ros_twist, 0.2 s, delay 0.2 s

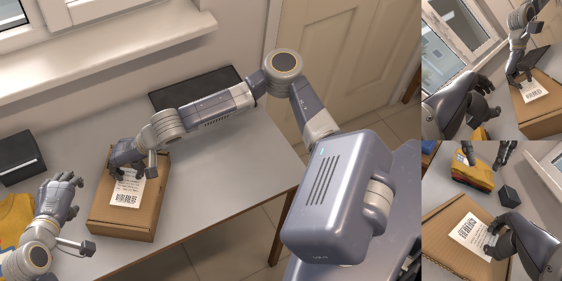R 569 -28 85, 1 1 -100, 85 52 2, 30, tips 15 24 124, 24 69 125, 6 69 125, -10 40 66, -22 39 60. L 582 121 184, 26 -43 -86, -45 74 -50, 40, tips 15 -19 124, 21 -74 125, 4 -74 125, -13 -75 122, -28 -76 109. Base. Camera 42 340 1142, 33 -46 -83, -81 -58 0

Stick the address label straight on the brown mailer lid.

right_twist: {linear: {x: 0.000, y: 0.000, z: 0.000}, angular: {x: 0.00, y: 0.00, z: 0.00}}
right_gripper: {position: 0.033}
right_thumb: {thumb_x: 0.000, thumb_y: 0.000, thumb_z: 0.000}
right_index: {index_x: 0.000, index_y: 0.000, index_z: 0.000}
right_middle: {middle_x: 0.002, middle_y: 0.006, middle_z: 0.000}
right_ring: {ring_x: 0.000, ring_y: 0.000, ring_z: 0.000}
right_little: {little_x: 0.000, little_y: 0.000, little_z: 0.000}
left_twist: {linear: {x: 0.002, y: 0.000, z: 0.001}, angular: {x: 0.00, y: 0.00, z: 0.00}}
left_gripper: {position: 0.040}
left_thumb: {thumb_x: 0.000, thumb_y: 0.000, thumb_z: 0.000}
left_index: {index_x: 0.000, index_y: 0.000, index_z: 0.000}
left_middle: {middle_x: 0.000, middle_y: 0.000, middle_z: 0.000}
left_ring: {ring_x: 0.000, ring_y: 0.000, ring_z: 0.000}
left_little: {little_x: 0.000, little_y: 0.000, little_z: 0.000}
cmd_vel: {linear: {x: 0.000, y: 0.000}, angular: {z: 0.00}}
